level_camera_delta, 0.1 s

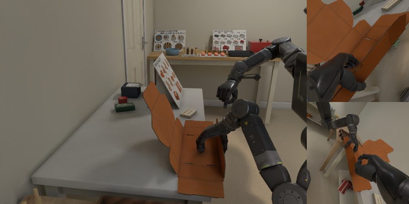R 348 432 1085, -21 94 -27, -58 -34 -74, 0, tips 33 80 95, 29 112 120, 5 39 68, -10 36 63, -22 37 59. L 228 513 830, 1 100 -1, 87 -1 -49, 63, tips 15 -8 124, 21 -87 126, 4 -84 125, -13 -86 121, -28 -89 109. Base. Camera 1330, 0 35 94, 100 1 0

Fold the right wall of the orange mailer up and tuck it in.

R499506498t500498500i499497501m500501496r500502495l500501496 L502511499497500496503t500500500i500502500m500493503r500499500l500500500 B500500500
